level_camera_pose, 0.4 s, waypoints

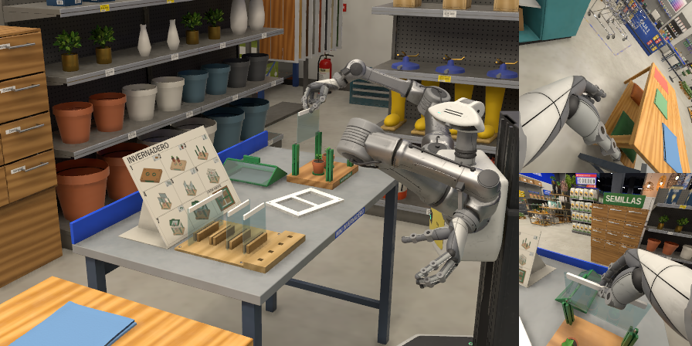R 189 609 2545, -37 85 -38, -88 -18 44, 0, tips 18 45 131, 24 61 134, 6 58 133, -11 47 60. L 359 708 1459, -93 36 3, -13 -43 90, 104, tips 9 10 133, 25 -112 135, 6 -113 135, -11 -113 131. Base. Camera 865, 0 32 95, 100 1 0
R547652886463585462412482544000t500500500i500500500m500500500r500500500 L590677615407536503487457590104t500500500i500500500m500500500r500500500 B500500500

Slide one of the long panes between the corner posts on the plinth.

R546654885465587465412481543000t500545468i497475486m499477485 L590677615407536503487457589104
